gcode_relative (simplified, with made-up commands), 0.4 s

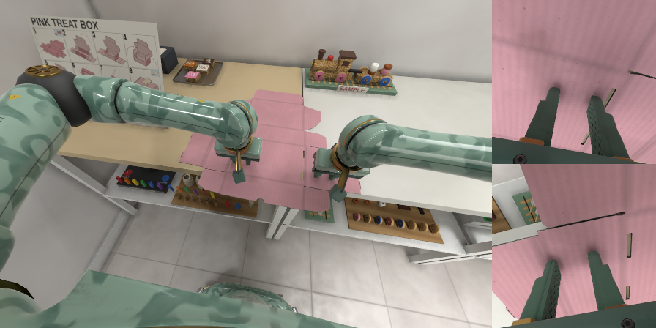R 490 -163 797, 27 0 -96, 2 100 0, 30. L 501 78 797, 28 0 -96, 0 100 0, 30. Base. Head 10 55. Camera 195 12 1231, 56 10 -82, 17 -99 0

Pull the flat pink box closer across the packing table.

T1 G91 G1 X-2.1 Y-0.4 Z-0.1 A0.0 B0.0 C0.0 S30.3
T2 G91 G1 X-2.2 Y-1.2 Z0.0 A0.0 B0.0 C-0.3 S30.0
